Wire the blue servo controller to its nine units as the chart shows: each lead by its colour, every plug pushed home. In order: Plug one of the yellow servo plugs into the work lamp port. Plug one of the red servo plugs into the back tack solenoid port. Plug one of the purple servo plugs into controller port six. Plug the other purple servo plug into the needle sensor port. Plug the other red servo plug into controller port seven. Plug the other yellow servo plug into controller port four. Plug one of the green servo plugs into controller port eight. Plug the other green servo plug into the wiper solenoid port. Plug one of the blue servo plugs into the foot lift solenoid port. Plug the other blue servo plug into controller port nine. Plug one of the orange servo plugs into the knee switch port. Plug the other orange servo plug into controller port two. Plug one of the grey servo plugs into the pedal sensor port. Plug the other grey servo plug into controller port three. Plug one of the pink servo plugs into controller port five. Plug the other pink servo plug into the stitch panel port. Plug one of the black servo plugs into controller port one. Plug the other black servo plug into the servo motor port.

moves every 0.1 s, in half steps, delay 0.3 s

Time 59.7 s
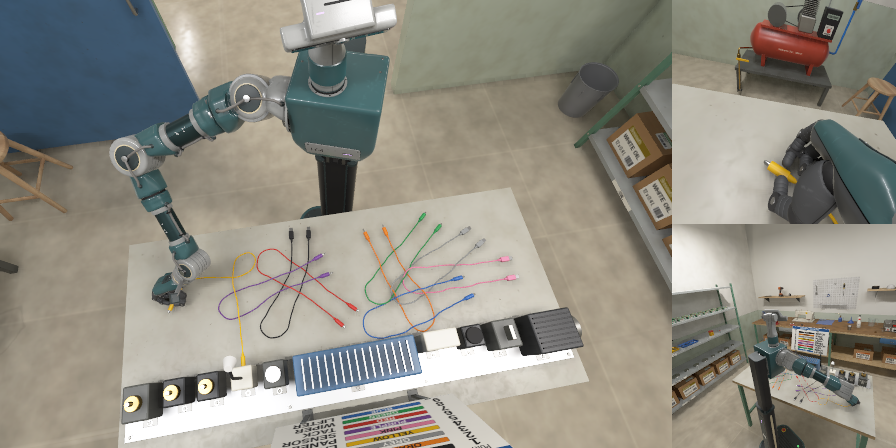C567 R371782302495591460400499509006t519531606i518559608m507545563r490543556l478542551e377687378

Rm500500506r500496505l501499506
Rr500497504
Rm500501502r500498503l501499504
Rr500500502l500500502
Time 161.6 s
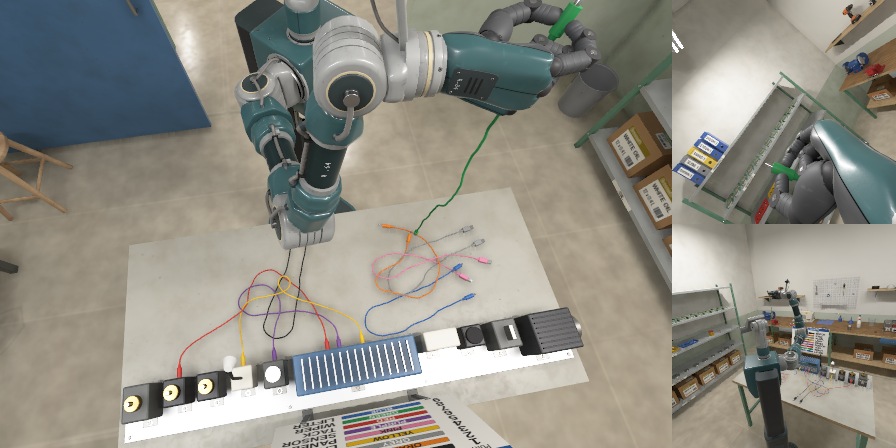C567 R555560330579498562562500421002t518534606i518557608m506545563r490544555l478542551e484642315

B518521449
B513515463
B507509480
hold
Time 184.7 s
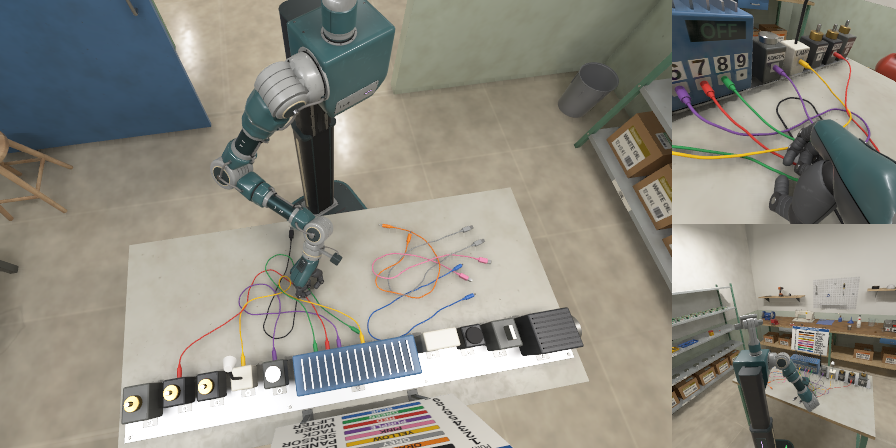C567 R481780312526591469423500436005t518532606i518561608m507544574r490540566l479539560e422728393

R506514471499502498500
R507522475
R503524490
R501520502
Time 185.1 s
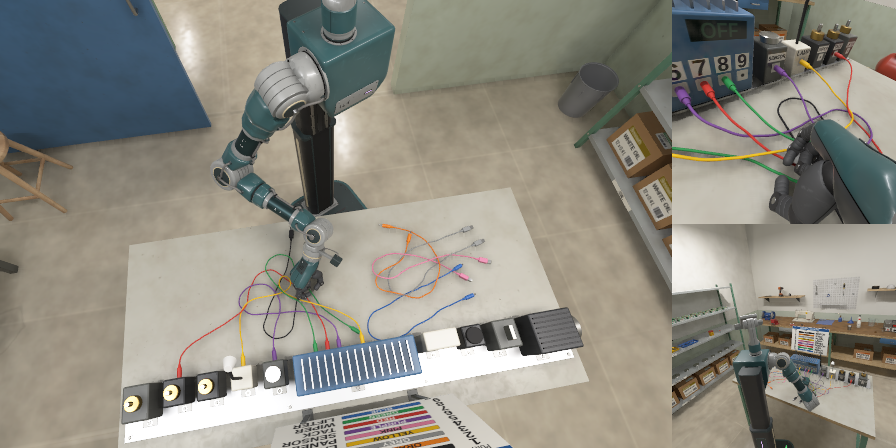C567 R482781310526591469423500436005t518532606i518561608m507544574r490540566l479539560e422729392

R501514504
R500508503
R500508503
hold
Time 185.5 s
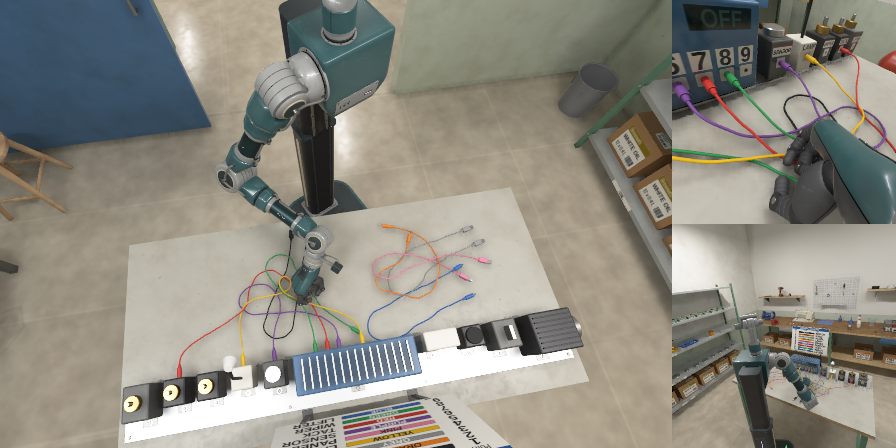C567 R482785307526591468423500436005t518532606i518561608m507544574r490540566l479539560e425730391

Ri500501501
Rt500502500i500499501
Rt500505500i500496501
hold
Ri500501500
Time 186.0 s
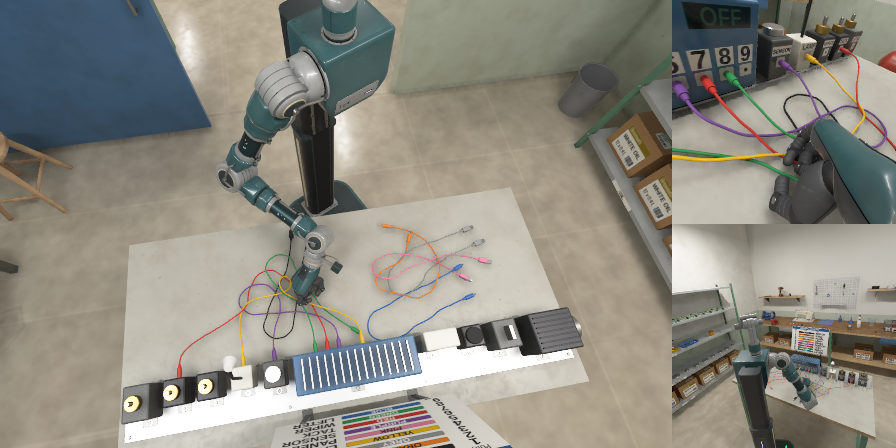C567 R482786307526591468423500436005t518532606i518561607m507544574r490540566l479539560e425730391

Ri500501500
hold
Rt500501501
Rt500502501
Rt500502500
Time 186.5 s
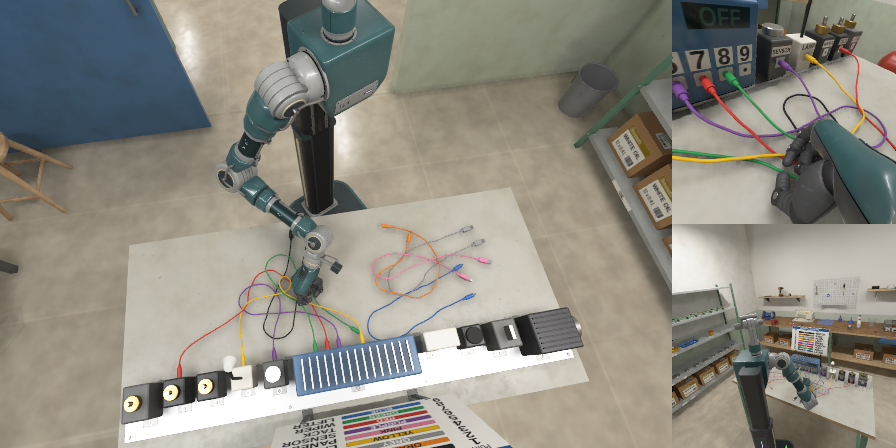C567 R482786307526591468423500437000t518538606i518560607m507544574r490540566l479539560e425730391

Rt500503500
hold
Rt499503500
Rt499503500
hold
Rt500503500
Rt500503500
Rt500503500
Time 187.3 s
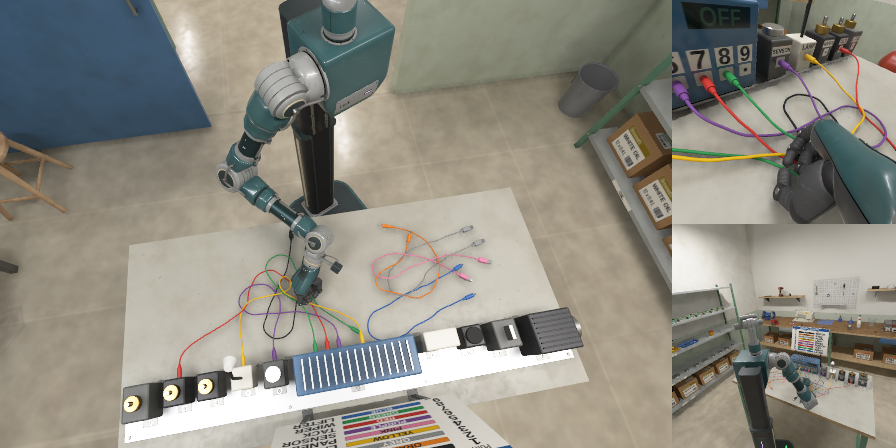C567 R482786307526591468423500437000t518542606i518560607m507544574r490540566l479539560e425730391

Rt500502498i500496499m500500499l500500499
Rt501506496i501492497m500500497r500500497l500500497
Rt502509493i502489495l501500497
Rm500500497r500500497
R504504509m500500497r500500497l501501498
R509500516t501509494m500500497l501501498
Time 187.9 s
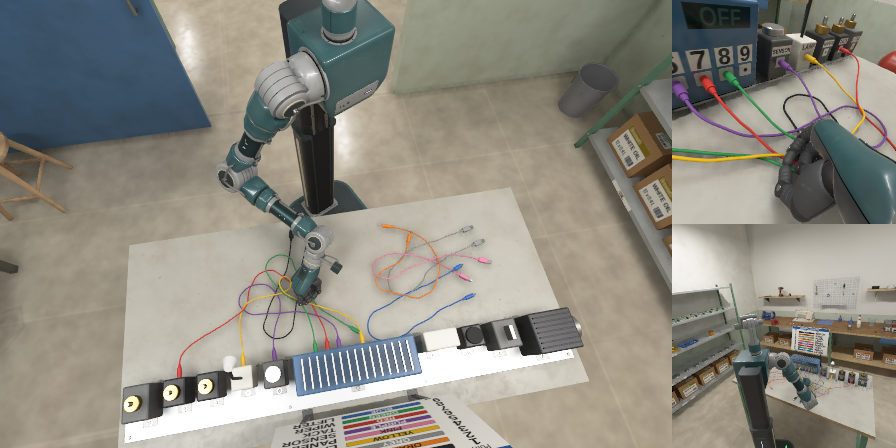C567 R482786307526591468423500437000t518545606i518559607m507544572r490540564l478539558e425730391

R512500526m500500497r500500497l500500498e498500507
R516502535m500500497r500500497l500500498
R520502547m500500497l500500498
R526502558m500500497r500501498l500501498
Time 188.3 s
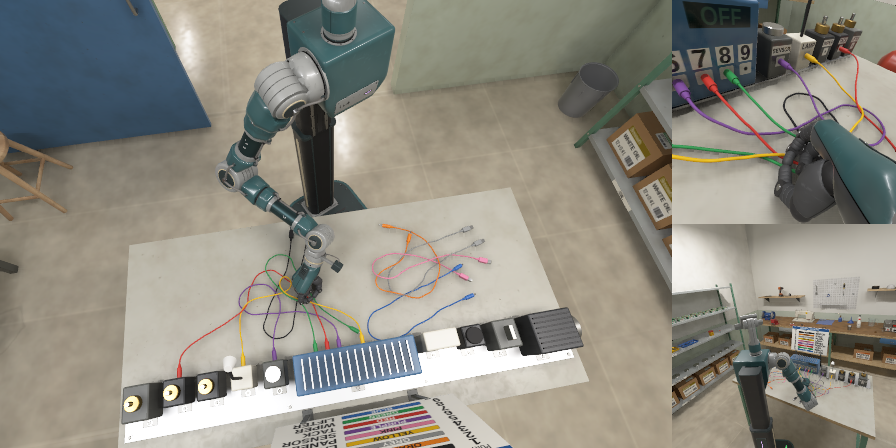C567 R483785309526591468423500436000t518545606i519559607m507544568r490540561l479540555e425730391

R529502566m500500497r500501498l500501498
R531502572m500501498e506506535
R533500575i501491496r499501499l500501499e509504536
R534500577e511506539
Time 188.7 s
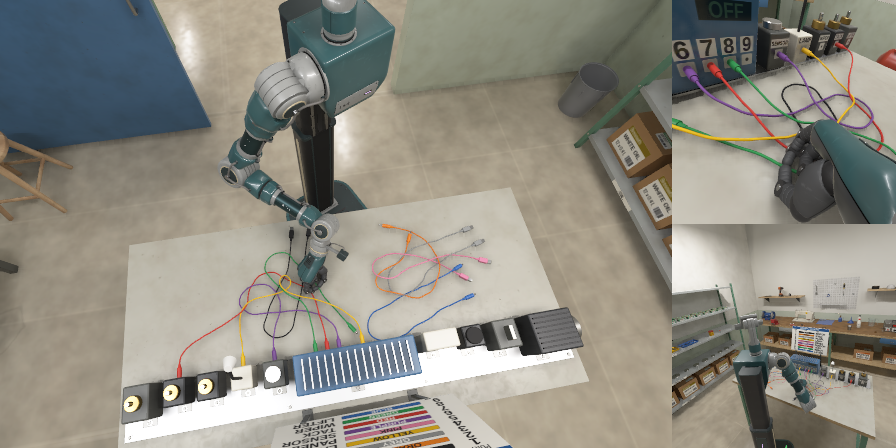C567 R487786318526591468423500436000t518545606i519559607m507544564r490541558l479540552e426731396

R536502578i502490495r500502499e515506544
R537502580t501508495i501492496e517506542
R534502577t501509494i502491496
R534502572t501510493i502490495
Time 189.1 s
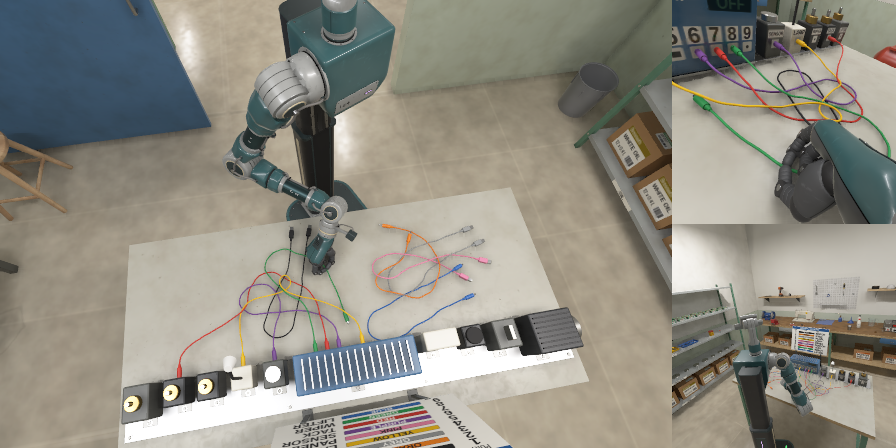C567 R494786333526591468423500436000t518545606i518559607m507545563r490542556l478541551e428733404

R530502565
R529502559
R521502549
R517502540e508500514
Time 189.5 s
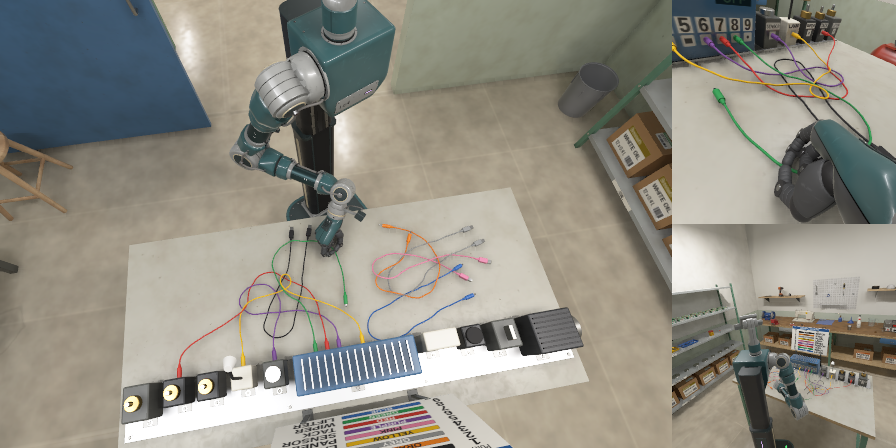C567 R500786349526591468423500437000t518545606i519559607m507545563r490543556l478542551e432734413

R513502528
R510502517r499500500
Rt501504496i501493497m500500502r500499502l500499501
Rt500494499i500499499m500498507r500499504l500499503
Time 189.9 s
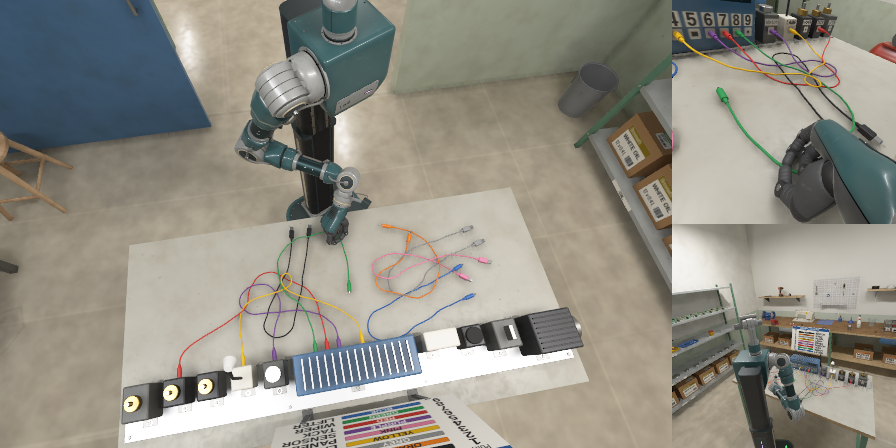C567 R504785358526591468423500437000t518545606i518559607m507545563r490543556l478542551e435734419

Rt500487501i500504501m500499507r500497507l501498507
Rt499487502i499505501m499500506r500498507
Rt499488503i499506502m499501504
Rt499491501i499504501m500499503l500500502
